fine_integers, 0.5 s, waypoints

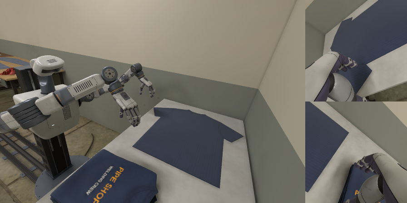R 614 73 246, 0 0 -100, 100 1 0, 84, tips 15 -2 125, 21 96 126, 4 99 125, -12 98 122, -28 100 105. L 436 517 186, 0 -1 -100, -99 -17 0, 83, tips 15 1 125, 21 -95 127, 4 -99 125, -12 -98 122, -28 -100 105. Base. Camera 972 -380 615, -42 80 -42, 86 50 8
61440,7272,24550,22112,22305,-3,8440,1505,-180,12492,2101,9621,12592,402,9899,12529,-1240,9794,12167,-2825,10036,10452,43562,51717,18583,23957,-20273,78,8303,1526,108,12532,2083,-9482,12732,406,-9907,12542,-1240,-9786,12158,-2830,-10035,10453,0,0,0

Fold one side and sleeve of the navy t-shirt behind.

61842,11209,16406,22215,22213,-1,6945,1515,574,12413,2097,8744,12522,407,8962,12527,-1235,8843,12163,-2793,9373,10733,45794,57265,12848,25711,-18077,-42,7134,1535,-434,12427,2086,-8847,12555,409,-9023,12534,-1235,-8831,12155,-2800,-9372,10734,-1,0,0
